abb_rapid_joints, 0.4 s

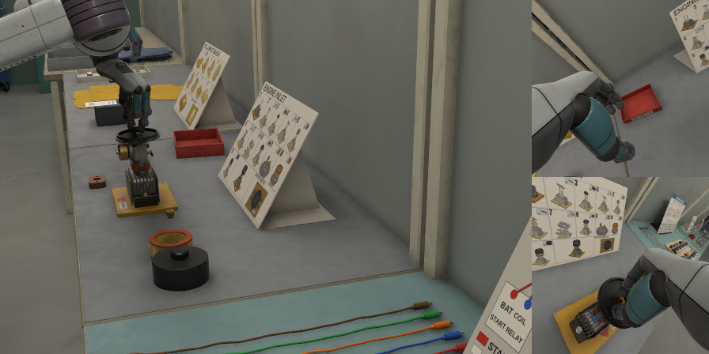R joints 143 28 -105 124 -93 109 -30, 592 -63 201, 0 -1 -100, 50 -87 0, 3, tips 22 42 152, 24 76 154, 9 56 78. L joints 93 74 -33 127 74 -93 44, 607 361 314, 0 0 -100, -100 0 0, 70, tips 21 -13 153, 34 -103 155, 9 -103 154. Torso joints 384. Base. Camera 382 -1827 628, 28 91 -31, 95 -31 -3
T_ROB_R: MoveAbsJ [143.1,27.8,-104.9,123.5,-93.3,108.9,-29.6], vmax, fine, tool0;
T_ROB_R: g_MoveTo 3.3;
T_ROB_R: Set_thumb [21.5,42.1,152.5];
T_ROB_R: Set_index [23.7,75.8,154.3];
T_ROB_R: Set_middle [9.0,55.8,78.4];
T_ROB_L: MoveAbsJ [92.8,73.7,-32.7,127.1,74.0,-93.5,44.4], vmax, fine, tool0;
T_ROB_L: g_MoveTo 70.0;
T_ROB_L: Set_thumb [21.4,-12.6,153.4];
T_ROB_L: Set_index [33.6,-102.9,154.7];
T_ROB_L: Set_middle [8.8,-103.0,154.2];
Set_torso [383.7];
Set_base [0.0,0.0,0.0];

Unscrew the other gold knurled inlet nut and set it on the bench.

T_ROB_R: MoveAbsJ [144.0,42.5,-105.6,135.0,-114.8,83.3,-79.4], vmax, fine, tool0;
T_ROB_R: g_MoveTo 0.0;
T_ROB_R: Set_thumb [22.5,53.1,149.2];
T_ROB_R: Set_index [25.4,64.0,150.8];
T_ROB_R: Set_middle [8.9,55.8,78.3];
T_ROB_L: MoveAbsJ [92.8,73.6,-32.8,127.1,73.9,-93.6,44.5], vmax, fine, tool0;
T_ROB_L: g_MoveTo 70.5;
T_ROB_L: Set_thumb [21.5,-12.1,153.4];
T_ROB_L: Set_index [33.6,-103.0,154.8];
T_ROB_L: Set_middle [8.8,-102.9,154.3];
Set_base [0.0,-0.1,0.0];
